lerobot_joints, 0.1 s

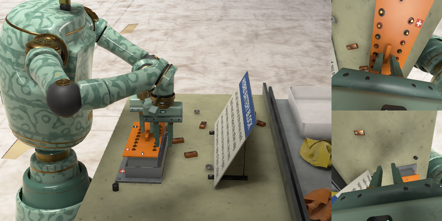R joints 91 67 -81 112 123 -111 -12, 460 -337 213, 0 1 -100, -100 -4 0, 26. L joints 67 2 -77 103 108 -136 -127, 372 -54 126, 1 0 -100, -100 -1 -1, 21. Torso joints 259. Base. Camera 616 -1701 875, -10 92 -38, 99 10 -2
{"right_j1.pos": 91.2, "right_j2.pos": 67.4, "right_j3.pos": -80.8, "right_j4.pos": 112.1, "right_j5.pos": 123.2, "right_j6.pos": -111.3, "right_j7.pos": -11.5, "right_grip.pos": 23, "left_j1.pos": 66.8, "left_j2.pos": 2.4, "left_j3.pos": -76.6, "left_j4.pos": 102.8, "left_j5.pos": 108.4, "left_j6.pos": -136.1, "left_j7.pos": -126.8, "left_grip.pos": 19, "t1.pos": 259.0, "forward.pos": 0.0, "left.pos": 0.0, "turn_left.pos": 0.0}

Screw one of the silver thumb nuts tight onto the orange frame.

{"right_j1.pos": 91.2, "right_j2.pos": 67.3, "right_j3.pos": -80.8, "right_j4.pos": 112.1, "right_j5.pos": 123.2, "right_j6.pos": -111.4, "right_j7.pos": -11.4, "right_grip.pos": 23, "left_j1.pos": 71.6, "left_j2.pos": 9.7, "left_j3.pos": -76.1, "left_j4.pos": 107.9, "left_j5.pos": 114.1, "left_j6.pos": -134.6, "left_j7.pos": -118.8, "left_grip.pos": 37, "t1.pos": 259.1, "forward.pos": 0.0, "left.pos": 0.1, "turn_left.pos": 0.0}
